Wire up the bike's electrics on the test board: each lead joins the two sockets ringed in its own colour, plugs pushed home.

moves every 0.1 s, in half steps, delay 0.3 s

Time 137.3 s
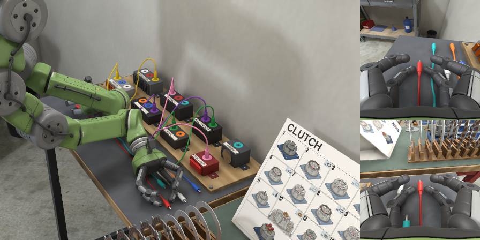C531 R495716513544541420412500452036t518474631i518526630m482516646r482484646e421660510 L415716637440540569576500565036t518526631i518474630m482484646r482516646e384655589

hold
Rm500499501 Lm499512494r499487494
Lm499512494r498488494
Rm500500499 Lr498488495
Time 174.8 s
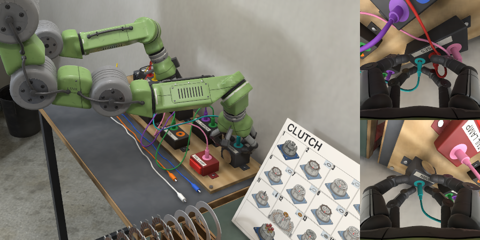C531 R544704557512592538406497535036t518474631i518526630m482517647r482483646e462639515 L502702624541591497504502600036t518526631i518474630m482488645r482510644e403643601

Lm500490499r500509499
Lr500508498
Lm500493500r500507500
Lm500501501r500501502
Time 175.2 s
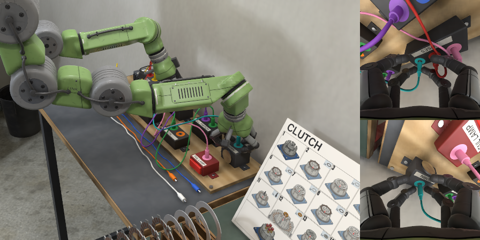C531 R544704557512592538406497535036t518474631i518526630m482516647r482484647e462639515 L502702624541591497504502600036t518526631i518474630m482487645r482511644e403643601

Lm500504502r500499503
Lr500497502
Lm500503501
Lr500498501
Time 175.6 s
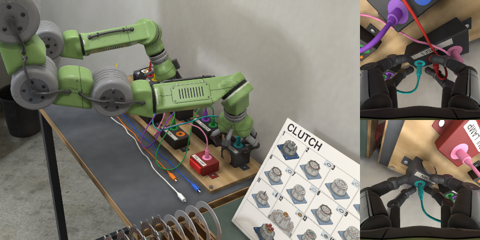C531 R544704557512592538406497535036t518474631i518526630m482516647r482484647e462639515 L502704624540592497504502600036t518526630i518474630m482479645r482519644e403643601

hold
hold
hold
R496488502 L497492501
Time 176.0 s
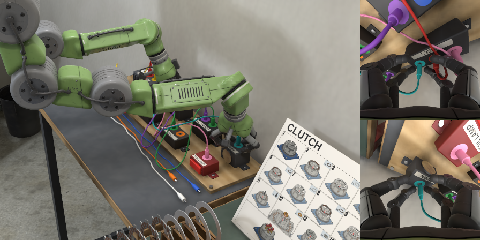C531 R544704557512592538406497535036t518474631i518526630m482516647r482484647e462639515 L501704624540592497504502600036t518526631i518474630m482483646r482517646e403643601

R498478503499500497500 L498482499500502500500
R498474503500500496500 L498476499503502499500
R498476503500500496500 L501476498
R496484502 L501484498501500498500
hold
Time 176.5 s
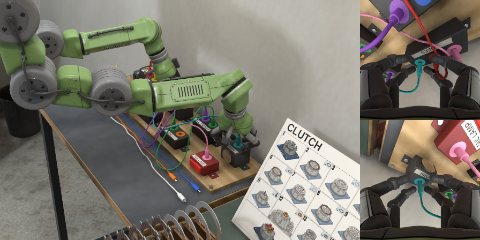C531 R544702557512592538406498535036t518474631i518526630m482516647r482484647e461638515 L501702624540592496504502600036t518526631i518474630m482483646r482516647e403643601

L497498501
hold
hold
hold
